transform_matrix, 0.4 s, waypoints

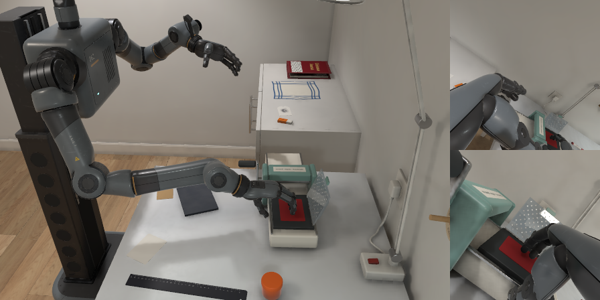R 690 -248 816, 41 4 -91, 91 10 41, 62, tips 17 8 123, 27 85 125, 6 86 125, -16 86 121. L 494 123 1122, 34 -88 -34, -89 -41 18, 96, tips 17 13 122, 29 -106 124, 6 -107 125, -18 -107 121. Camera 642 -1145 1574, -10 84 -53, 99 10 -2
right matrix: -0.106 0.907 0.407 0.690 0.994 0.098 0.041 -0.248 -0.003 0.409 -0.912 0.816; gripper: 0.062; thumb: 0.017 0.008 0.123; index: 0.027 0.085 0.125; middle: 0.006 0.086 0.125; ring: -0.016 0.086 0.121
left matrix: 0.294 -0.894 0.337 0.494 -0.247 -0.411 -0.877 0.123 0.923 0.175 -0.342 1.122; gripper: 0.096; thumb: 0.017 0.013 0.122; index: 0.029 -0.106 0.124; middle: 0.006 -0.107 0.125; ring: -0.018 -0.107 0.121

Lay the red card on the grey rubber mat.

right matrix: -0.106 0.907 0.407 0.690 0.994 0.098 0.041 -0.248 -0.002 0.409 -0.912 0.807; thumb: 0.017 0.007 0.123; index: 0.027 0.086 0.125; ring: -0.017 0.086 0.121
left matrix: 0.294 -0.895 0.336 0.495 -0.247 -0.411 -0.877 0.123 0.923 0.175 -0.342 1.122
